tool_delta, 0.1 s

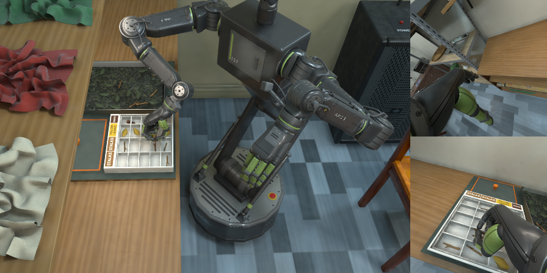R -134 1165 944, 2 89 -46, -100 2 0, 0, tips 18 36 106, 19 53 107, 7 44 66, -10 41 60, -22 41 54. L 182 846 616, 0 100 0, 73 0 69, 96, tips 15 12 123, 21 -106 124, 4 -106 125, -13 -107 122, -28 -104 102. Base. Camera 1231, 4 77 64, 100 -5 0

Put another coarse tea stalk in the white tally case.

R510499505t500501499i500498499m500500500r500500500l501500500 L500500500500500500500 B500500500
